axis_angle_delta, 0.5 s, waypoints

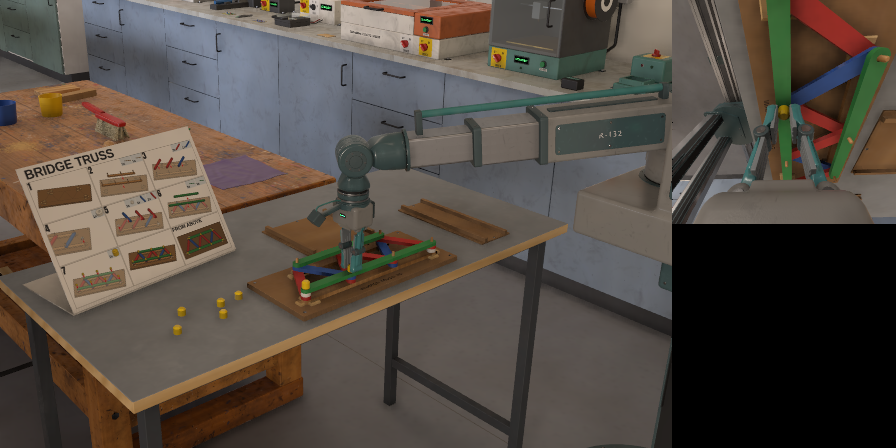R 447 541 64, 0 0 -100, 100 -1 0, 15. Base. Camera -697 1589 790, 69 -61 -38, -66 -75 1

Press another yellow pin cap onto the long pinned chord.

position: 0.0 0.0 0.2; rotation: 0.81 -0.50 0.32 0.1; gripper: 0.0
base: 0.0 0.0 0.0
